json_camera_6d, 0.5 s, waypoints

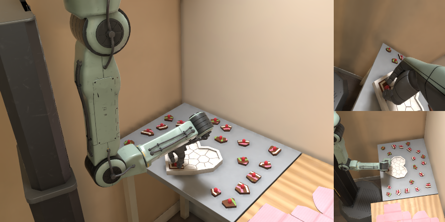R 36 197 1357, 3 85 52, -54 -42 73, 9, tips 19 36 149, 21 76 150, 8 51 81, -13 50 72. Camera 1719, -4 -85 -52
{"arm": {"position": [0.036, 0.197, 1.357], "rotation": [-0.839, 0.306, -0.450, -0.543, -0.421, 0.726], "gripper": 0.009, "thumb": [0.019, 0.036, 0.149], "index": [0.021, 0.076, 0.150], "middle": [0.008, 0.051, 0.081], "ring": [-0.013, 0.050, 0.072]}}

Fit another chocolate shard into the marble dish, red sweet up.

{"arm": {"position": [0.044, 0.167, 1.360], "rotation": [-0.839, 0.306, -0.450, -0.543, -0.421, 0.726], "gripper": 0.010, "thumb": [0.019, 0.036, 0.149], "index": [0.020, 0.077, 0.150], "middle": [0.008, 0.052, 0.087], "ring": [-0.013, 0.048, 0.079]}}
